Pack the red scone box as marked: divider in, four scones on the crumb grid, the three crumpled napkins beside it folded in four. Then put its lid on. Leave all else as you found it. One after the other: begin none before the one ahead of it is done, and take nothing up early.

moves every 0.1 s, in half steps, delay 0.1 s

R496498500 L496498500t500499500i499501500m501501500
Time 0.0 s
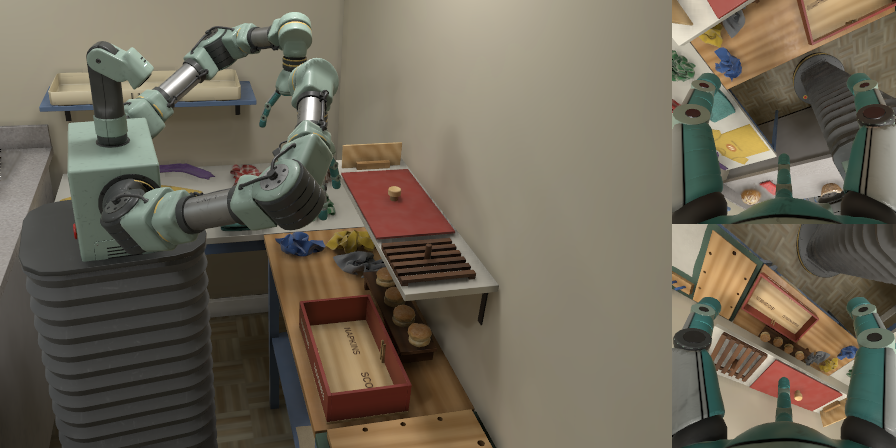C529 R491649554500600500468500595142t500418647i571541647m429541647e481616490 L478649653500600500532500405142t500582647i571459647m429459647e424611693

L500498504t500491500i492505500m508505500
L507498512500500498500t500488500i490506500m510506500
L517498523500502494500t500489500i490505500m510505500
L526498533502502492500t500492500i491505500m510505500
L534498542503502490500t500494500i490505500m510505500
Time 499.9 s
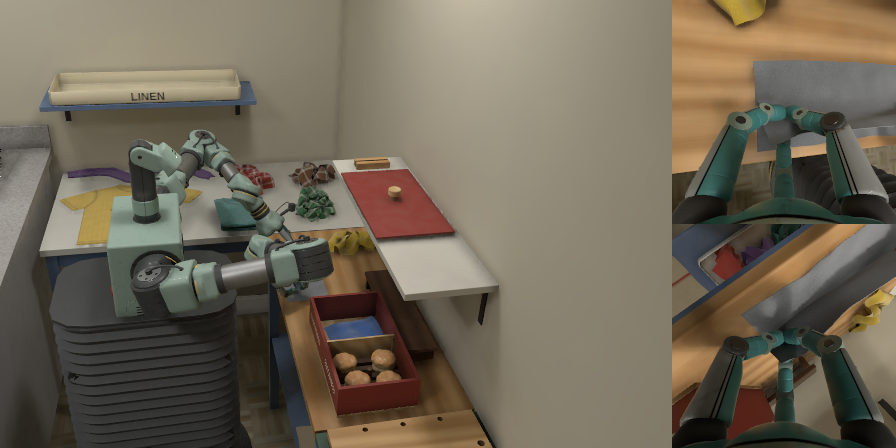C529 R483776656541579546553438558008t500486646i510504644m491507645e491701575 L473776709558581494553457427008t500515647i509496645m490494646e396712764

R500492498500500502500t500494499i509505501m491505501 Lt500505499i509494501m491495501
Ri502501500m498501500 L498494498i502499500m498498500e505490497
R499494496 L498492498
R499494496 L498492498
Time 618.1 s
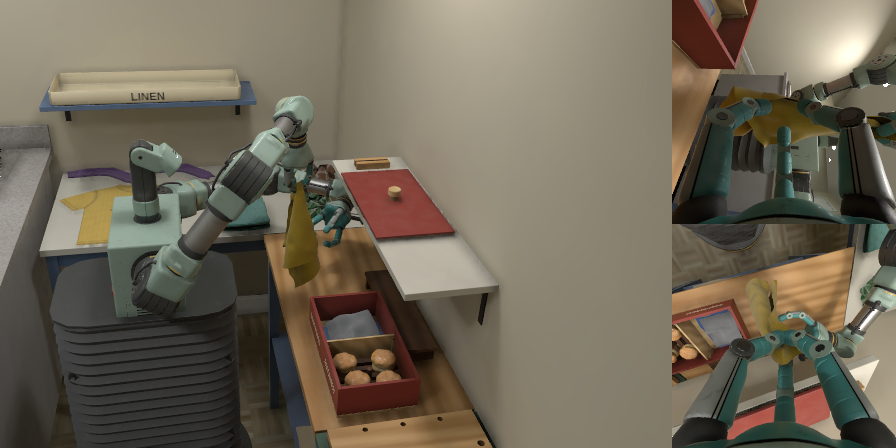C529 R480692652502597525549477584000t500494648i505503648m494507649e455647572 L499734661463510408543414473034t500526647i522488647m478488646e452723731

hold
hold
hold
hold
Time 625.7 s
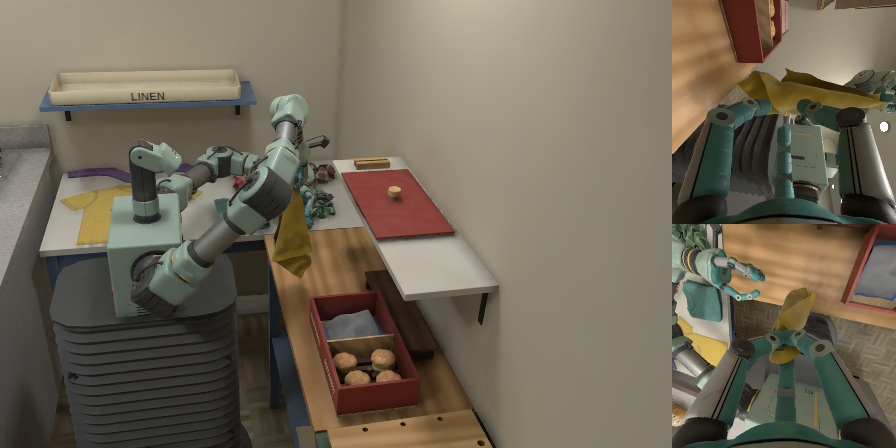C529 R479690654505595530490531405000t500494647i505503648m495508649e466657570 L484738690507514401551414491034t500526647i522488647m478488646e410724761

R498498498500456484500
R498496498500454484500
R497496497499454485500
R498496498499454485500
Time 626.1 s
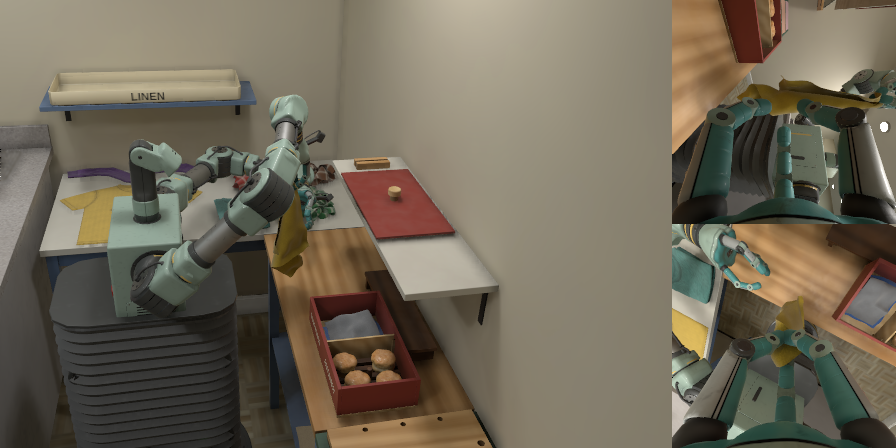C529 R479690654506595531519530406000t500494647i505502648m495508649e467657569 L484738690507514401551414491034t500526647i522488647m478488646e410724761

R498498498497456485500
R498498498498456483500
R496498499498456483500
R496496499498456483500
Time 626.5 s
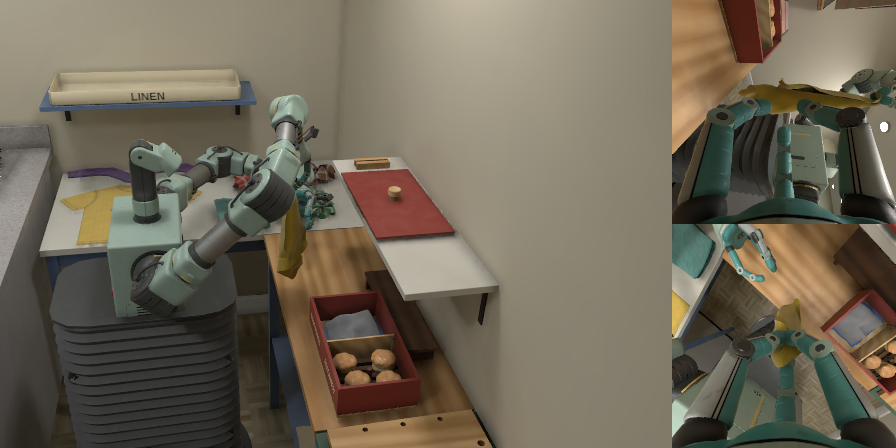C529 R479690654507595531545525415000t500494647i505502648m495508649e467657570 L484738690507514401551414491034t500526647i522488647m478488646e410724761

R498496498497456485500
R498496498497454485500
R498498498499454485500
R498498498500454484500
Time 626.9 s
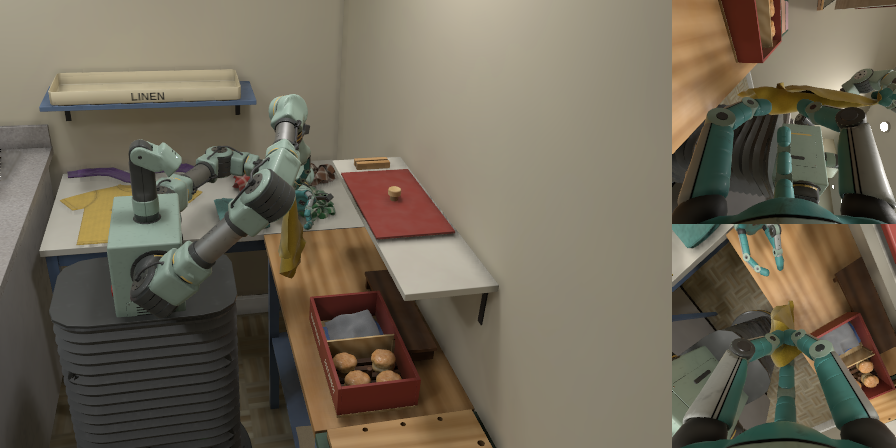C529 R479689654507595532569519430000t500494647i505502648m495508649e467658570 L484738690507514401551414491034t500526647i522488647m478488646e410724761

R498496498500456484500
R497496497497460485500
R497496497499464487500
R497498497498472489500
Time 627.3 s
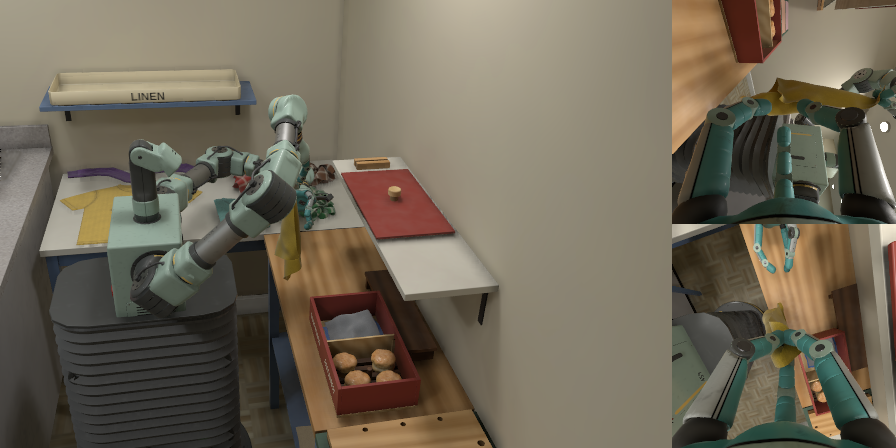C529 R479689654507594533585511449000t500494647i505502648m495508649e467658569 L484738690507514401551414491034t500526647i522488647m478488646e410724761

R498498498500478492500
hold
hold
hold
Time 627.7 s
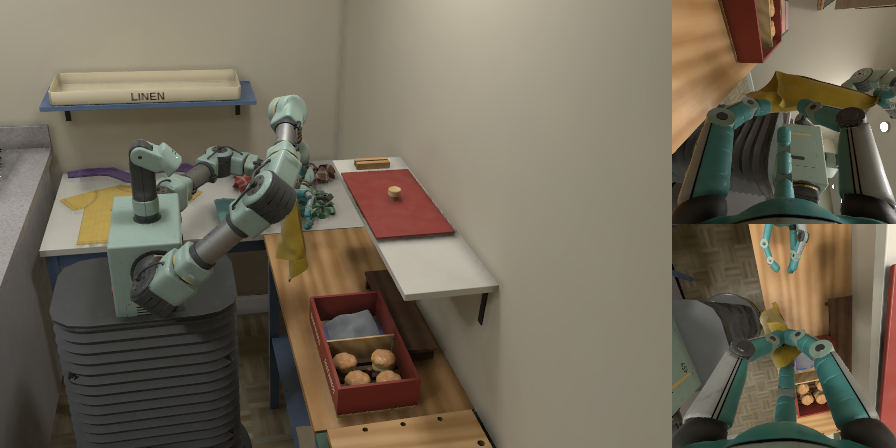C529 R479689654507594533590508458000t500494647i505502648m496508649e468658569 L484738690507514401551414491034t500526647i522488647m478488646e410724761

hold
hold
hold
hold
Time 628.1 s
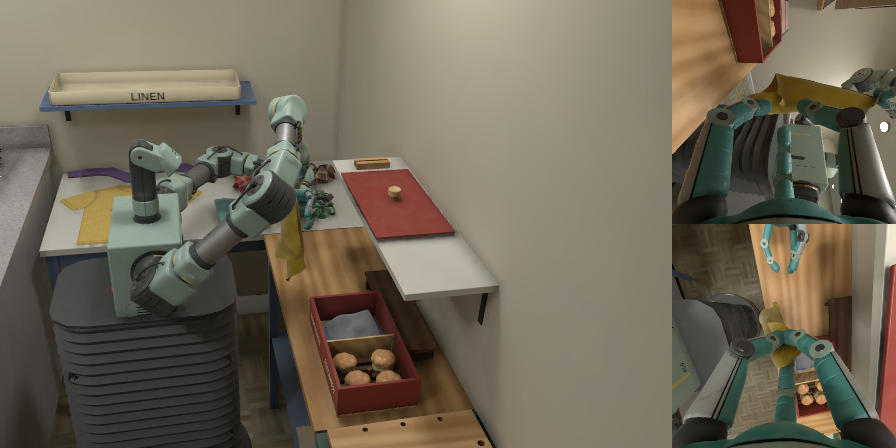C529 R479689654507594533590508458000t500494647i505502648m496508649e468658569 L484738690507514401551414491034t500526647i522488647m478488646e410724761

hold
hold
hold
hold
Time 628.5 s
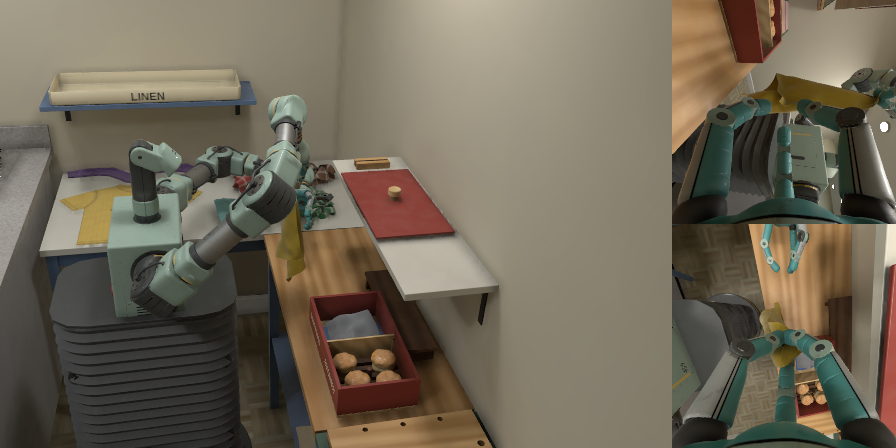C529 R479689654507594533590508458000t500494647i505502648m496508649e468658569 L484738690507514401551414491034t500526647i522488647m478488646e410724761

hold
hold
hold
hold
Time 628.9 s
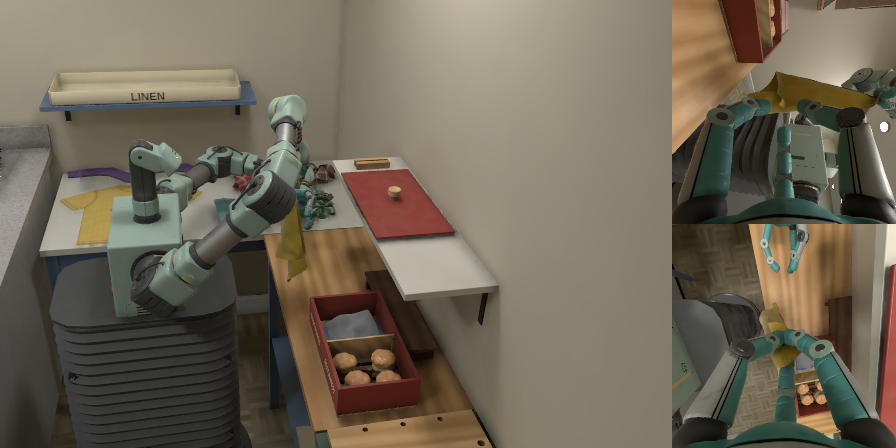C529 R479689654507594533590508457000t500494647i505502648m496508649e468658569 L484738690507514401551414491034t500526647i522488647m478488646e410724761

hold
hold
hold
hold
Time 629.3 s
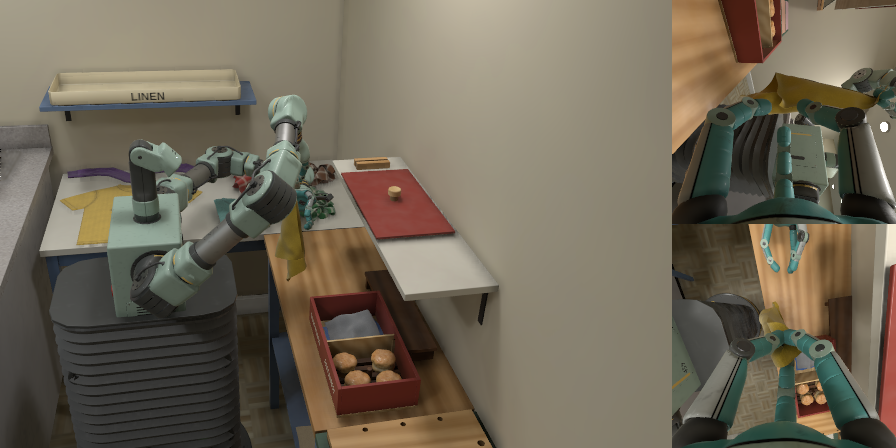C529 R479689654507594533590508457000t500494647i505502648m496508649e468658569 L484738690507514401551414491034t500526647i522488647m478488646e410724761

hold
L495496495
L492496492
L487496487500498500500
L484496482
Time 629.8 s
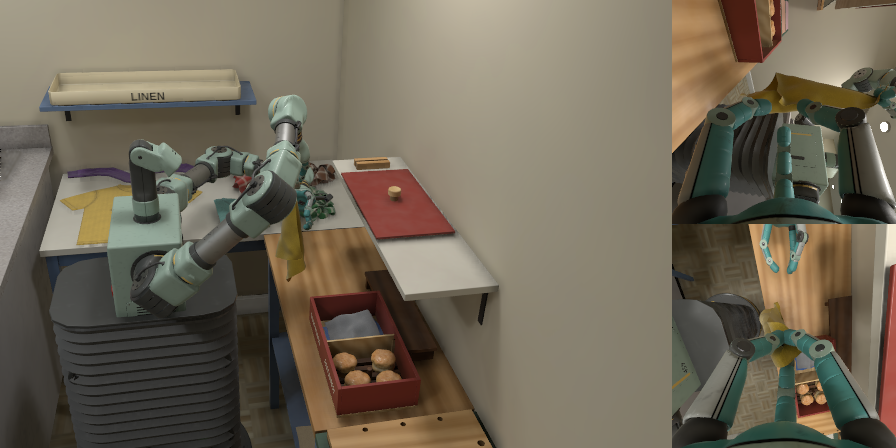C529 R479689654507594533590508457000t500494647i505502648m496508649e468658569 L483738690507514401551414491034t500526647i522488647m478488646e410724761

L481496477500496500500
L480494473500496500500
L480494471500496500500
L480496471500496500500
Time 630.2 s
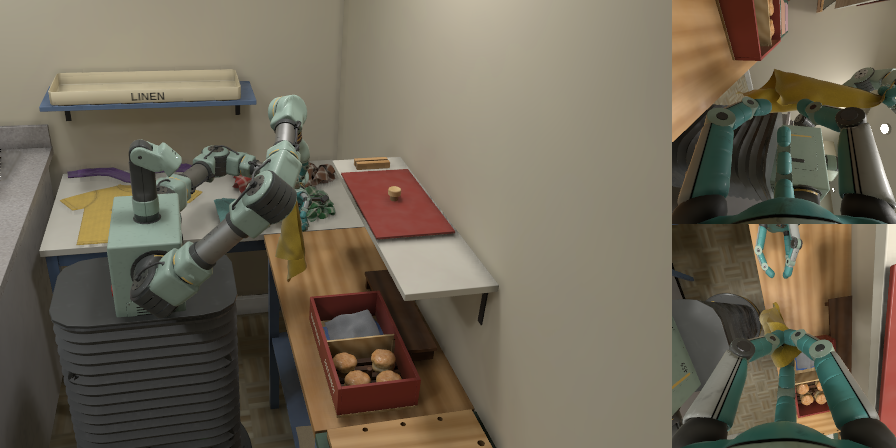C529 R479689654507594533590508458000t500494647i505502648m496508649e468658569 L480737686509514401551414493034t500526647i522488647m478488646e406724762

L482496469500496500500
L484496470500494500500
L487496468
L489496469500494500500
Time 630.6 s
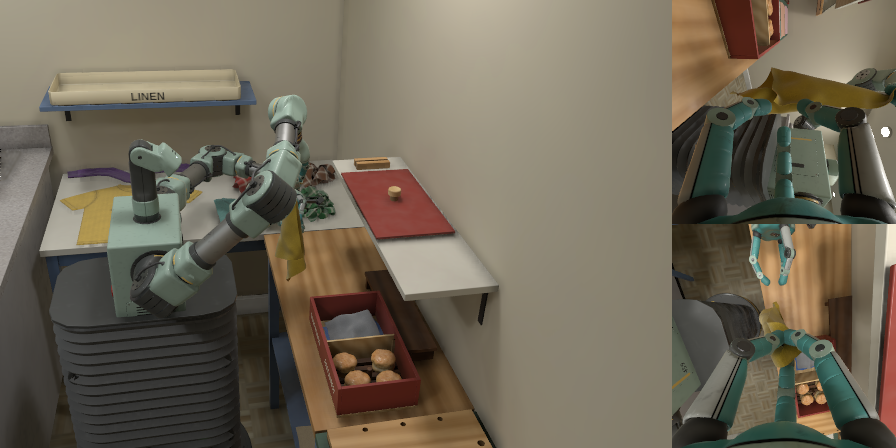C529 R479689654507594533590508457000t500494647i505502648m496508649e468658569 L478737681512514402551414494034t500526647i522488647m478488646e405724763

L493496468
L497496467500494500500
L502496466
L504498466
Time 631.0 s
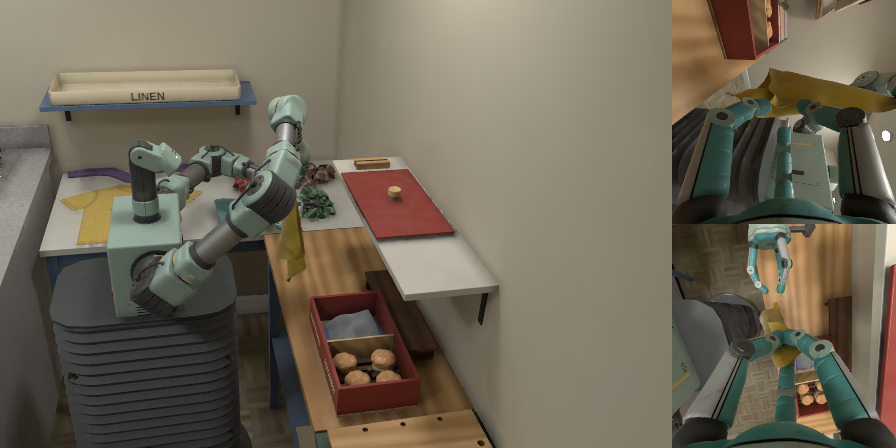C529 R479689654507594533590508457000t500494647i505502648m496508649e468658569 L477737676515514402551414496034t500526647i522488647m478488646e404724763

L504498466
L506498466
L506496466
L508496467
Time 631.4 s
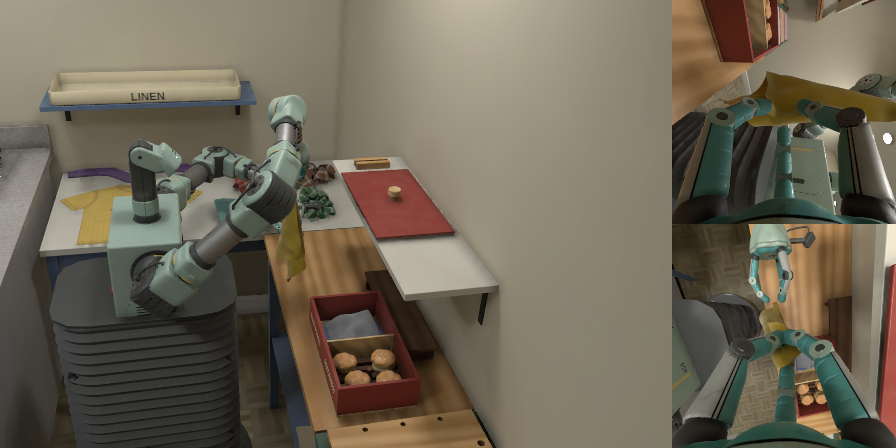C529 R479689654507594533590508457000t500494647i505502648m496508649e468658569 L478737671515514402551414496034t500526647i522488647m478488646e407724762

L509496469e527494492
L513498470
L514498474
L515498479
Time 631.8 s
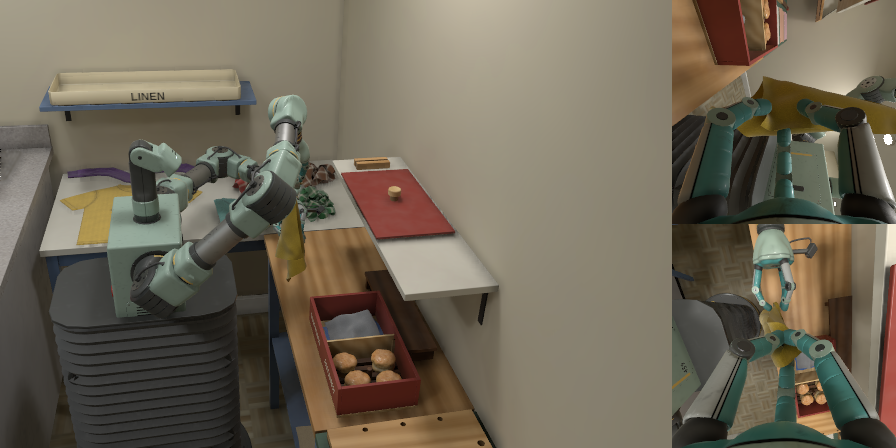C529 R479689654507594533590508457000t500494647i505502648m496508649e468658569 L480737666515514402551414496034t500526647i522488647m478488646e411724761

L512496484
L509496488
hold
L501498494
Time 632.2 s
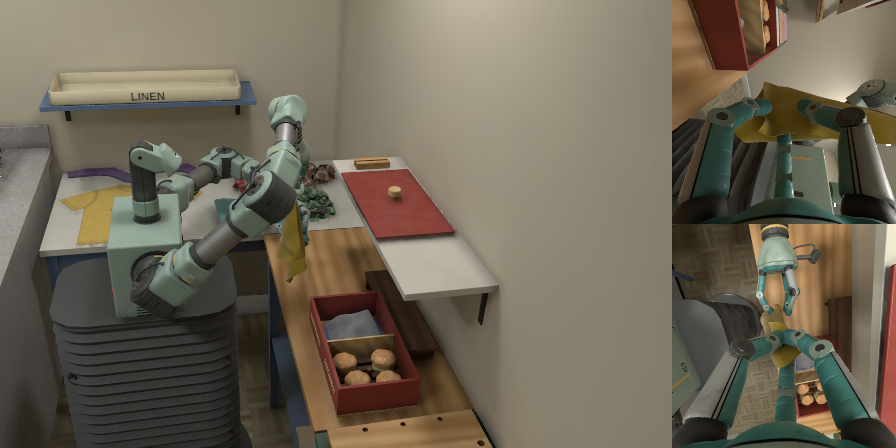C529 R479689654507594533590508457000t500494647i505502648m496508649e468658569 L482737663515514402551414496034t500526647i522488647m478488646e414724759

hold
hold
hold
hold
hold
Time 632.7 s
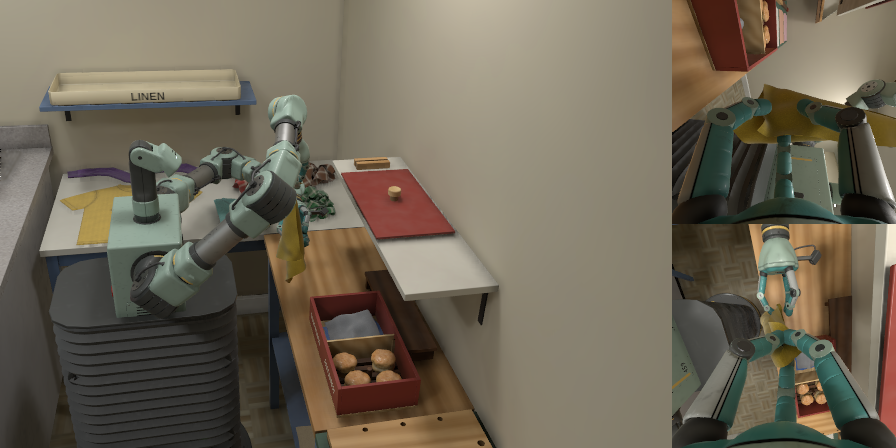C529 R479689655507594533590508458000t500494647i505502648m496508649e468658569 L482737663515514402551414496034t500526647i522488647m478488646e415724759

hold
hold
hold
hold
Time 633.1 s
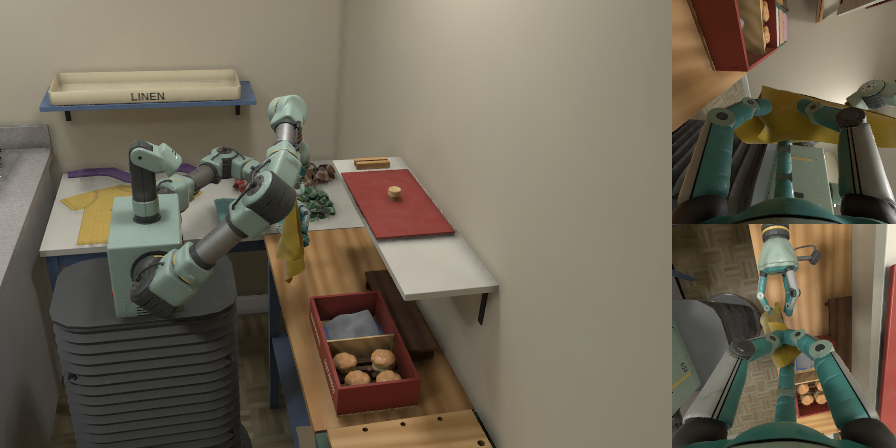C529 R479689654507594533590508458000t500494647i505502648m496508649e468658569 L482737663515514402551414496034t500526647i522488647m478488646e415724759

hold
hold
L495496497t500495500i496502500m504502500
hold
L493498496t500495500i496502500m504502500
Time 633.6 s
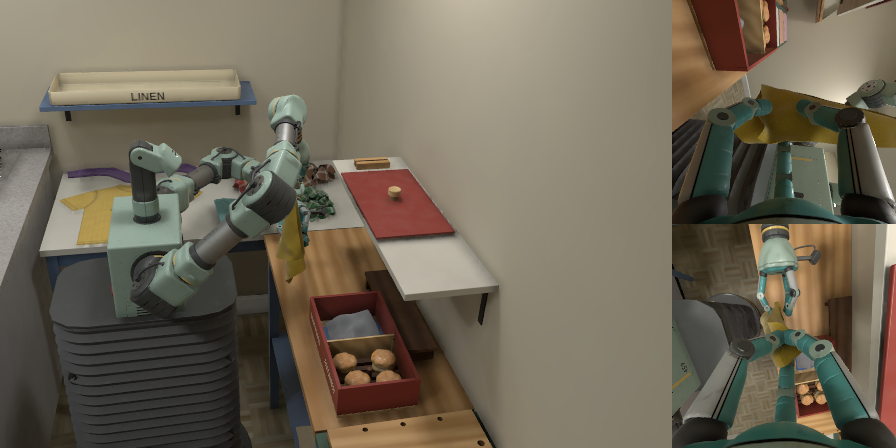C529 R479689654507594533590508457000t500494647i505502648m496508649e468658569 L482737663515514402551414496028t500522647i519489647m481489646e414724759

L493498496t500495500i496503500m504502500
Lt500495500i496503500m504502500
L494498499t500495500i496503500m504502500
L494498499t500495500i495502500m504503500
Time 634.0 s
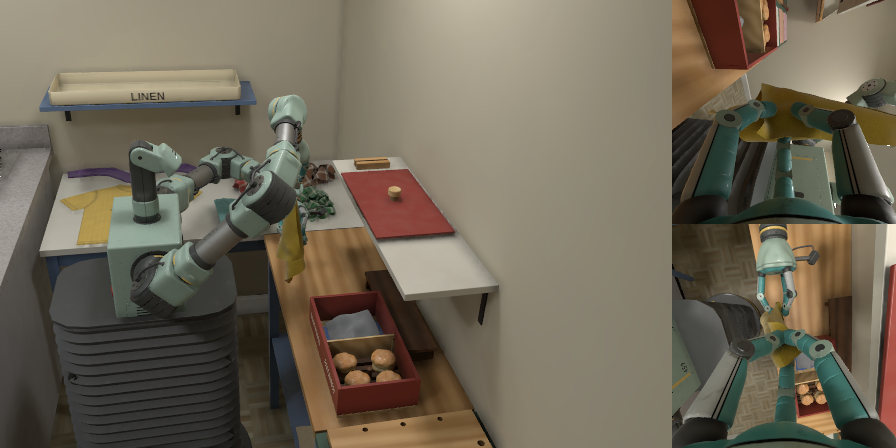C529 R479689654507594533590508457000t500494647i505502648m496508649e468658569 L481737663515514402551414496019t500517647i516491647m484491646e414724760

L493498496t500495500i495502500m504503500
Lt500495500i495502500m504503500
L495498497t500495500i495503500m504502500
L494498499t500495500i495503500m504502500
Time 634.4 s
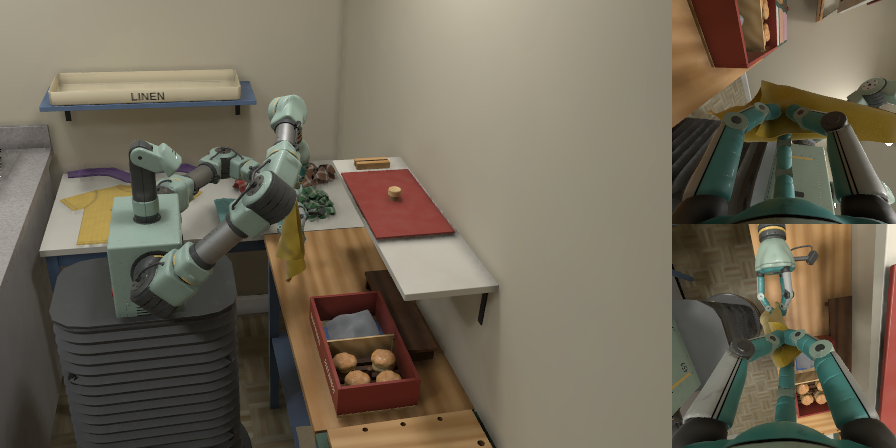C529 R479689654507594533590508457000t500494647i505502648m496508649e468658569 L480737663515514402551414496006t500510647i510494647m489494647e413724760

L494498499t500495500i495503500m505502500
Lt500495500i495503500m505503500
Lt500494499i494504499m505503499
Lt500493499i493504499m507504499
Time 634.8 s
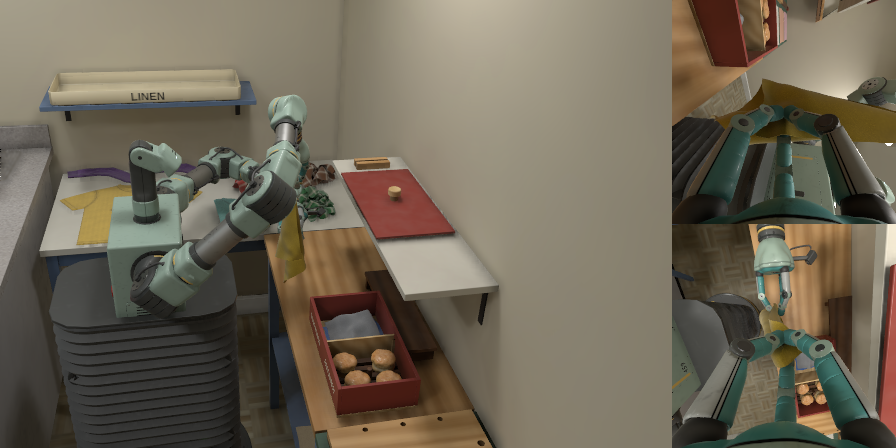C529 R479689655507594533590508457000t500494647i505502648m496508649e468658569 L480737663515514402551414496001t500507648i507496648m491495648e413724760

Lt500492496i491505495m509506495
Lt500484491i480511486m520512487
Lt500476484i471517475m530518476
Lt500474484i469518474m531519475
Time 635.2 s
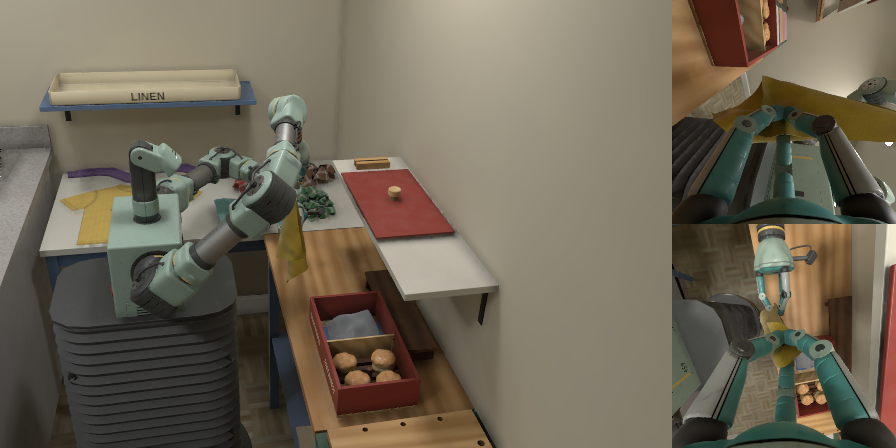C529 R479689654507594533590508457000t500494647i505502648m496508649e468658569 L480737663515514402551414496000t500506648i506497649m492495649e413724760

hold
Lt500475484
hold
hold
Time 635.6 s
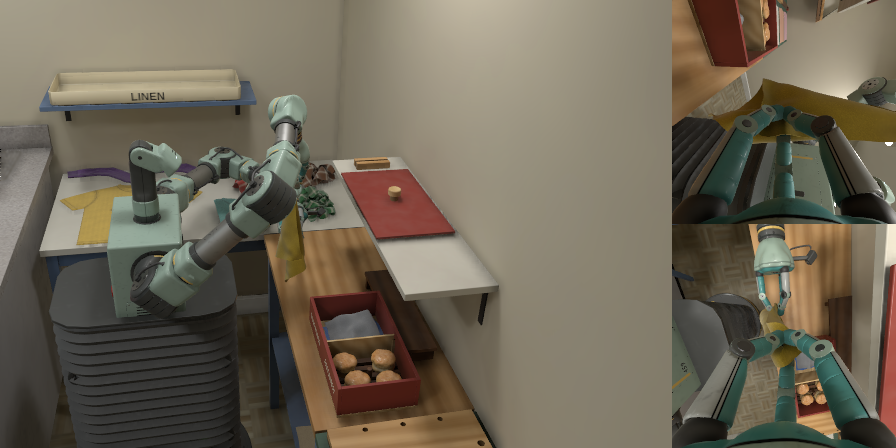C529 R479689654507594533590508457000t500494647i505502648m496508649e468658569 L480737663515514402551414496000t500505648i506497649m492495649e413724760

hold
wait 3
R497498497502496498500 L497496503502500500500
R497498497503492497500 L495494511506500499500
R496498499505486495500 L491492523510498500500
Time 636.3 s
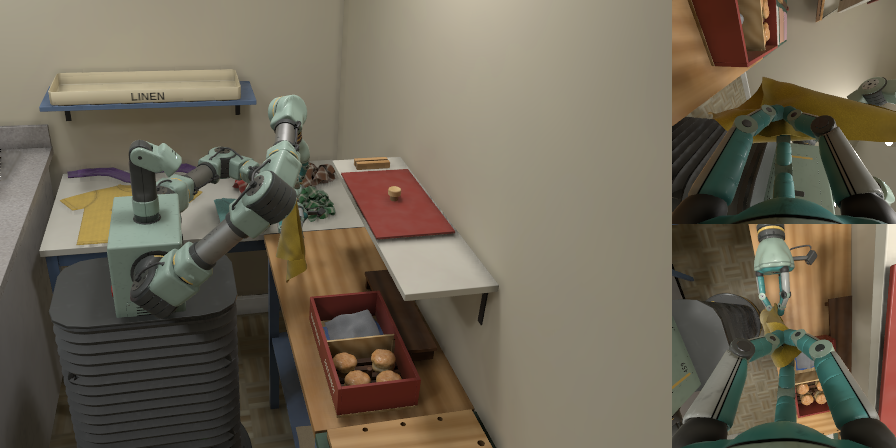C529 R479689655507594533590508458000t500494647i505502648m496508649e468658569 L480737663515514402551414496000t500505648i506497649m492495649e413724760

R494498501507482495500 L487490528512498501500
R494498501510478494500 L484488535514498501500
R494500501510476492500 L483486539516498502500
R493502503510474492500 L482484541518498502500
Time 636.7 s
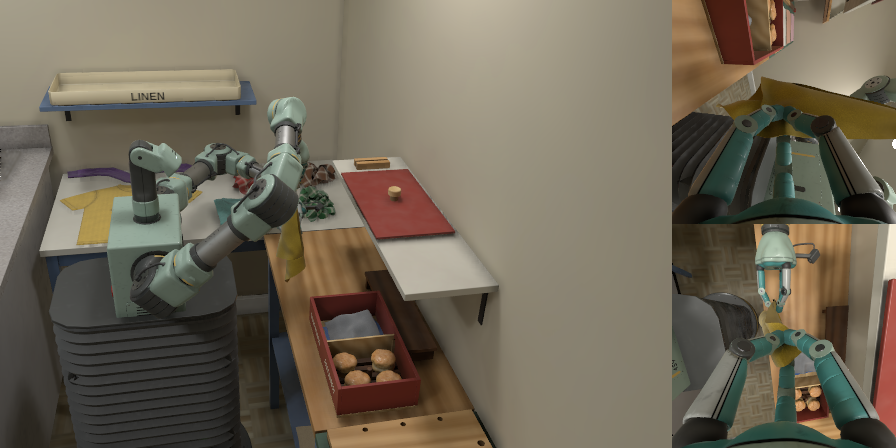C529 R478689655506592538595506469000t500494647i505502648m496508649e470661567 L478736669516521404552415490000t500505648i506497649m492495649e407719762

R493502503510474492500 L482482541520498503500
R493502503510474492500 L480482541520498503500
R493502503510474490500 L480480541520498503500
R491502502513474489500 L480480541520498503500
